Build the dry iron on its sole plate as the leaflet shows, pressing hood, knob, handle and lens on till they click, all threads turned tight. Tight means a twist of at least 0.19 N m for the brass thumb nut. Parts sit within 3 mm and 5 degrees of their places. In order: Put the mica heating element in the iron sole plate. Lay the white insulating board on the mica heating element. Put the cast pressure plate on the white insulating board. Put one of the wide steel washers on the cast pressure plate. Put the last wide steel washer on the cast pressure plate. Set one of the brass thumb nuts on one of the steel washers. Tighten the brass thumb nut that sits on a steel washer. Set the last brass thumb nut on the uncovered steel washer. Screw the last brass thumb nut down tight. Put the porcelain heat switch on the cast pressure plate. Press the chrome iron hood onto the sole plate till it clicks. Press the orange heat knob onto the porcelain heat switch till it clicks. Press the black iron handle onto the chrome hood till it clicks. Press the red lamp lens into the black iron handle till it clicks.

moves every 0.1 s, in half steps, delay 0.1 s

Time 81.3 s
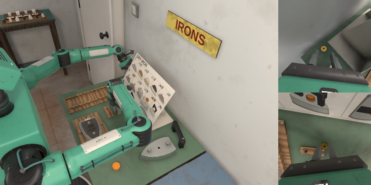C542 R478729457500600500573500432024e507659370 L501724548557579478465500406040e386673518

R455468431500438500500
R446474419500418500500
R439478409498412499500
R435482403498412499500e515482467
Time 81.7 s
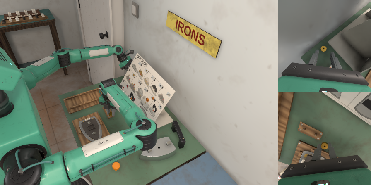C542 R468721444500600501595500468024e512655362 L501724548557579478465500406040e386673518

R439486411498414499500e514484471
R448490422497418501500
R459494438499434502500
R467502452499456502500
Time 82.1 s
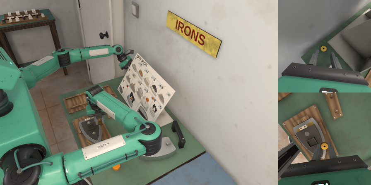C542 R455718425501600500595499532024e515651356 L501723548558579478465500406040e386672517

R476508465500478500500
R480514470
R489510482
R496502492
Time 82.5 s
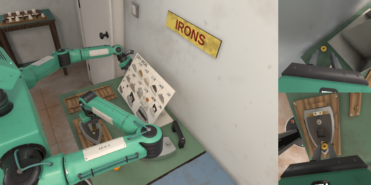C542 R450720417500600501586500551024e516652354 L501724548557579478465500406040e386673517

hold
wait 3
R499500496
R497502495
R497506495
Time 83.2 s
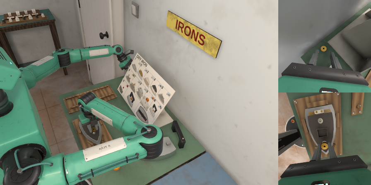C542 R449720416500600500586500551024e516653354 L501724548557579478465500406040e386673517

R499508496
R501510498
R501510498
R499510497
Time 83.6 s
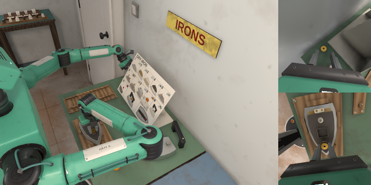C542 R449723416500600500586500551024e516654354 L501724548557579478465500406040e386673517

R499510497
R499512497
R499498497
hold
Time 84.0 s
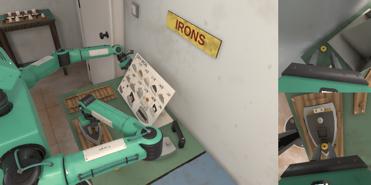C542 R449723416500600501586500551024e516654354 L501724548558579478465500406040e386673517

hold
hold
hold
hold
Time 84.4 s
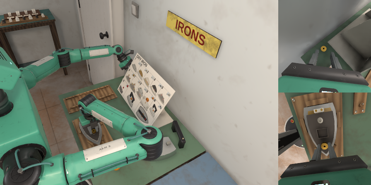C542 R449723416500600500586500551024e516654354 L501724548557579478465500406040e386673517

R499498497500548500500
R499498497499596502500
R499498497499614502500
R499498497500614500500
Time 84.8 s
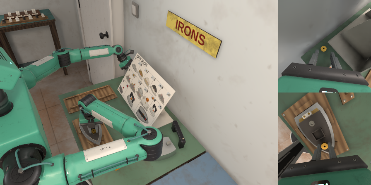C542 R449723416500600500600500507024e516656354 L501724548557579478465500406040e386673517

R499498497500614500500
R499498497502616501500
R501498498502616501500
R501498498502614501500e501508496
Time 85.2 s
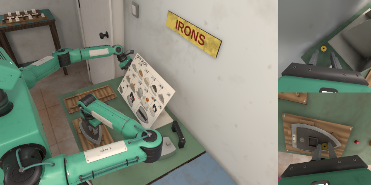C542 R449723416500600500570500428023e516659353 L501724548557579478465500406040e386673517

R501498498502616501500
R501498498502616501500
R501498498502614501500
R501498496502614501500
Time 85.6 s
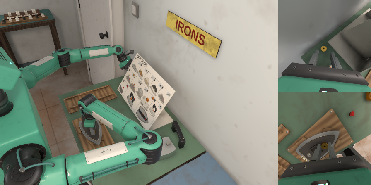C542 R449723416500600500491500400023e516661353 L501724548557579478465500406040e386673517

R499498496500616500500
R499498496500616500500
R499498497500616500500
R499498497500616500500
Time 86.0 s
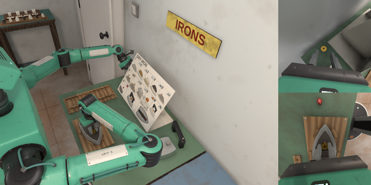C542 R449724416500600500418500443022e516665352 L501724548557579478465500406040e386673517

R499498497502614501500
R499498497502614501500
R499498497500616500500e499516497
R499498497500616500500
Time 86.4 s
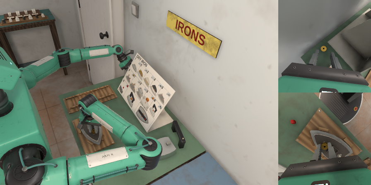C542 R449724416500600500403500526022e515669352 L501724548557579478465500406040e386673517

R499498497502614501500
R499498497502614501500
R499498497500616500500
R499498497501616503504
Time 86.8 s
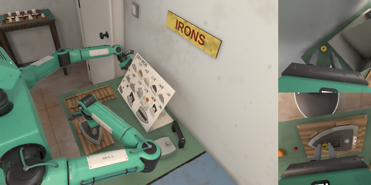C542 R449724416500600500457500590022e515674352 L501724548557579478465500406040e386672517

R499498497502614501500e497520495
R501498498500608500511
R501498498500572500500
R499498497500524500500
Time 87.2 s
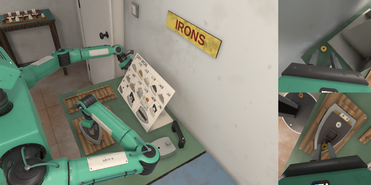C542 R449724416500600500536500593026e514678351 L501724548557579478465500406040e386672517

R499500497500460500500
R499500497500408500500
R499498497500384500500
R499498497500382500500
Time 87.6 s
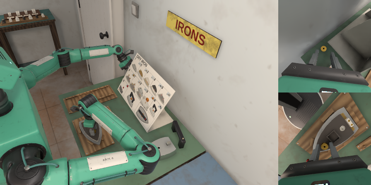C542 R449724416500600500497500600033e514677351 L501724548557579478465500406040e386672517

R501498498500382500500
R501500496500382500500
R499498497500382500500
R499498497500382500500
